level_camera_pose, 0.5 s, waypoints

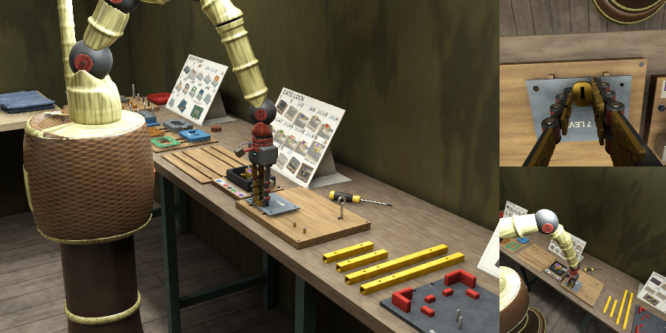R 32 753 1853, -1 100 0, -51 -1 86, 25. Base. Camera 801, 0 33 94, 100 1 0
R508688713499600500449499586025 B500500500

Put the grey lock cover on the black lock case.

R508677714499600500449499586010
